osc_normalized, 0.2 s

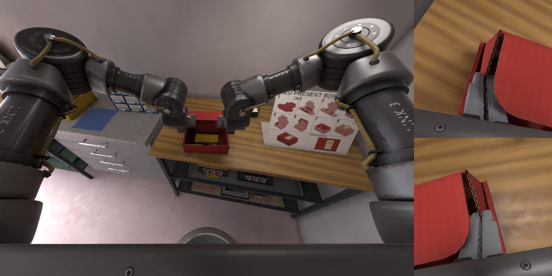R 589 -100 162, 62 -4 -78, -10 -99 -3, 2. L 596 102 163, 62 1 -78, 5 -100 3, 2. Base. Head 0 50. Camera 127 0 623, 64 0 -77, 0 -100 0

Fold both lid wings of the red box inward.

[-0.066, -0.003, -0.075, -0.023, -0.200, 0.038, 0.95, -0.060, 0.008, -0.079, 0.020, -0.195, -0.038, 0.95, 0.000, 0.000, 0.000, 0.000, 0.000]
